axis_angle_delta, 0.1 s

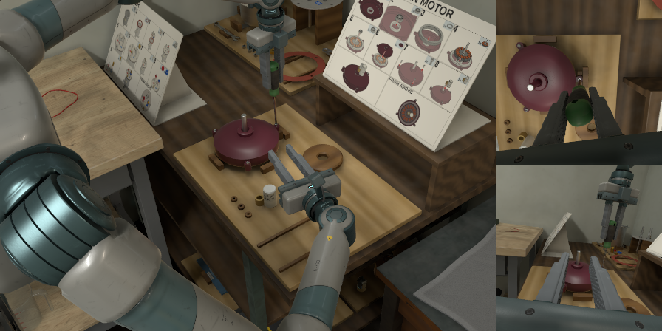R 600 61 201, 16 99 0, 99 -16 -1, 34. L 752 316 210, 0 4 -100, 99 14 1, 33. Base. Camera 50 -782 1055, 36 66 -66, 84 -54 -8

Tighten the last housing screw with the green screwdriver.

right position: 0.0 0.0 0.0
left position: 0.1 0.0 -0.2; rotation: 0.00 0.00 -1.00 36.5; gripper: 0.0
base: 0.0 0.0 0.0
